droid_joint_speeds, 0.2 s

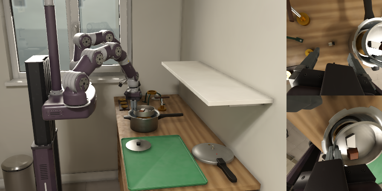R joints -48 51 19 69 -4 41 -13, 392 169 981, 3 -3 -100, 90 -43 4, 7. L joints 29 10 63 79 52 22 -98, 447 329 1010, 36 -14 -92, -36 -93 0, 94. Torso joints 846. Base. Camera 174 -1520 1601, 16 94 -29, 99 -16 0

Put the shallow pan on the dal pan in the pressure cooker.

[0.00, 0.26, 0.03, -0.15, -0.01, -0.13, 0.02, 1.00, 0.00, -0.01, 0.01, 0.00, 0.00, 0.00, -0.01, 0.00, 0.000, 0.000, 0.000, 0.00]
